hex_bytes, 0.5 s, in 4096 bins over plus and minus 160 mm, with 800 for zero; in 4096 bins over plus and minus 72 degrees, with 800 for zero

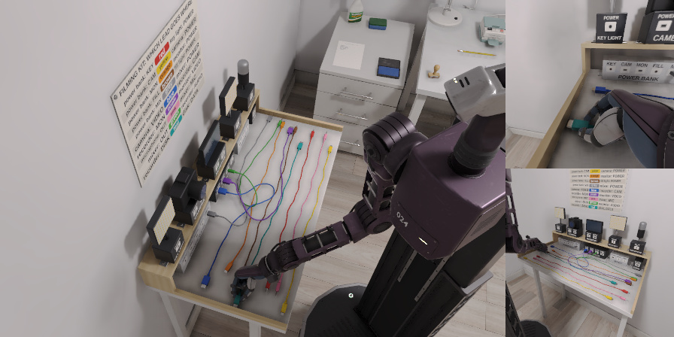R -44 1257 520, -29 77 -57, -88 1 47, 3, tips 13 28 104, 15 51 105, 6 36 57, -8 34 51, -16 31 48. Base. Camera 2048, 0 78 62, 100 0 0

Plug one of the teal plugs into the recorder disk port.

73B94143D7508038D2FFF800800800800800800800800800800800800800800800800800800
